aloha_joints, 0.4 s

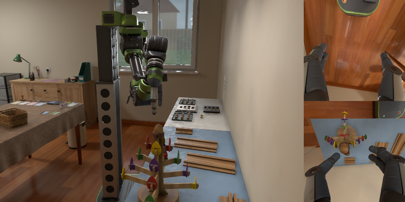R joints 71 41 101 -14 -110 -164, 245 -759 1171, 2 9 -100, 10 99 9, 70, tips 0 -44 145, 12 43 146, -12 43 146. L joints 88 -27 132 -41 -103 -99, 17 421 887, 0 0 -100, -100 0 0, 126, tips 0 75 145, 12 -74 147, -12 -74 147. Torso joints 665. Base. Camera 273 -1616 1404, -5 97 -24, 100 5 0
[1.537, -0.475, 2.312, -0.721, -1.797, -1.721, 1.00, 0.000, 0.075, 0.145, 0.012, -0.074, 0.147, -0.012, -0.074, 0.147, 1.243, 0.723, 1.770, -0.242, -1.912, -2.861, 0.55, 0.000, -0.044, 0.145, 0.012, 0.043, 0.146, -0.012, 0.043, 0.146, 0.665, 0.000, 0.000, 0.000]

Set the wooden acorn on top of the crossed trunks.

done
